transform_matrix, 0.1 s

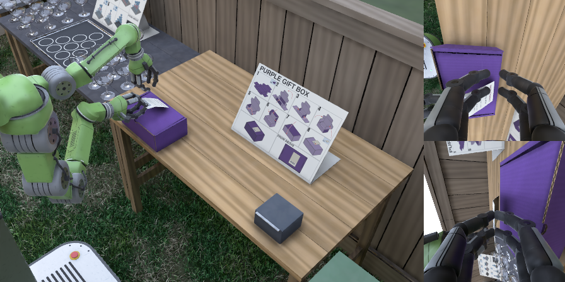R 582 79 931, 95 -1 -32, -32 0 -95, 0, tips 19 -5 145, 18 5 145, -18 5 145, -18 -5 145. L 667 153 944, 20 -5 -98, 98 5 20, 15, tips 19 15 146, 18 -15 146, -18 -15 146, -18 15 147. Base. Camera -140 -1117 2033, 49 53 -69, 74 -68 0
right matrix: -0.010 -0.320 0.947 0.582 -1.000 0.001 -0.010 0.079 0.003 -0.947 -0.320 0.931; gripper: 0.000; thumb: 0.019 -0.005 0.145; index: 0.018 0.005 0.145; middle: -0.018 0.005 0.145; ring: -0.018 -0.005 0.145
left matrix: -0.040 0.978 0.203 0.667 0.997 0.052 -0.053 0.153 -0.063 0.200 -0.978 0.944; gripper: 0.015; thumb: 0.019 0.015 0.146; index: 0.018 -0.015 0.146; middle: -0.018 -0.015 0.146; ring: -0.018 0.015 0.147
base: 0.000 0.000 0.000

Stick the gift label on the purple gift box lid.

right matrix: -0.010 -0.309 0.951 0.585 -1.000 0.001 -0.010 0.077 0.002 -0.951 -0.309 0.918; thumb: 0.019 0.017 0.131; index: 0.018 -0.027 0.123; middle: -0.018 -0.028 0.122; ring: -0.018 0.027 0.123
left matrix: -0.005 0.979 0.205 0.679 1.000 0.009 -0.018 0.100 -0.020 0.204 -0.979 0.940
